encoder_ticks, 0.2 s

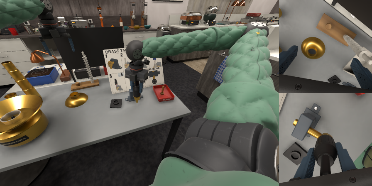R joints -38 107 45 139 103 -84 126, 494 -347 124, 0 0 -100, -91 -40 0, 41. L joints 107 8 -91 63 104 -98 56, 901 -111 281, 0 0 -100, 0 -100 0, 110. Torso joints 464. Camera 127 -59 475, 60 -50 -63, -64 -77 0
1619,3263,2560,3630,3216,1090,3479,41,3268,2140,1010,2770,3236,929,2688,110,464

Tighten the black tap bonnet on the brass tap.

1636,3269,2539,3630,3220,1099,3763,56,3268,2140,1010,2769,3236,929,2688,110,465
